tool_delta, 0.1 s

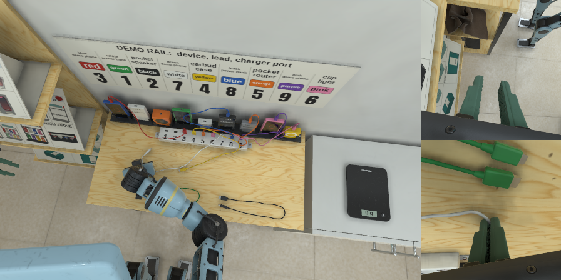R -281 1100 235, -11 90 42, -97 0 -26, 2. L -710 955 190, 40 91 -11, -24 -1 -97, 22. Base. Camera 1123, 0 95 30, 100 0 0

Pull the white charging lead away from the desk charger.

R500500500500500500498 L500500500
